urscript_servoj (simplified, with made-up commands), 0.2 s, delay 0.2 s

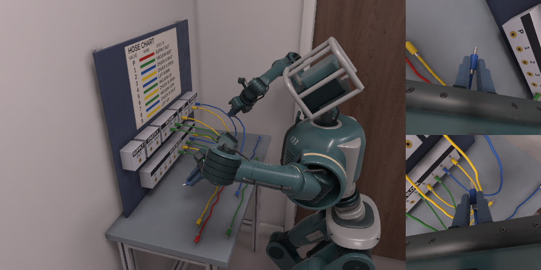R joints 144 47 -113 130 -92 94 -71, 412 -231 1055, 58 -34 -74, -56 -83 -5, 13. L joints 121 37 -115 126 -113 79 -40, 469 151 936, 62 15 -77, 61 -70 36, 13. Torso joints 281. Base. Camera 69 1068 1618, 32 -84 -44, -94 -33 -5
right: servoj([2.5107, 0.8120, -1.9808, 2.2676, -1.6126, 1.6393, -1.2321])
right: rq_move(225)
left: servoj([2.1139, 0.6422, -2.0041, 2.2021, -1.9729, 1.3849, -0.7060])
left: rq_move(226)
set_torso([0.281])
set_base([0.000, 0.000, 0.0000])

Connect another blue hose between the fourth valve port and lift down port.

right: servoj([2.4482, 0.8753, -1.9380, 2.1399, -1.6835, 1.4617, -1.5914])
right: rq_move(254)
left: servoj([2.0119, 0.6688, -1.9993, 2.1110, -2.1749, 1.0923, -0.8848])
left: rq_move(254)
set_base([0.000, 0.000, 0.0001])
